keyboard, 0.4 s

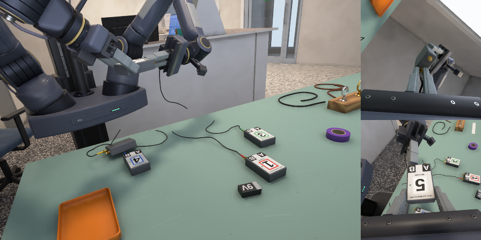R -140 85 539, 50 66 56, 75 0 -66, 54. L -94 90 618, -66 0 -75, 38 -86 -33, 7. Camera 362, -4 40 92, 100 9 0

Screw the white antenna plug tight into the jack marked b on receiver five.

R> x10 L> k8 l9 x7
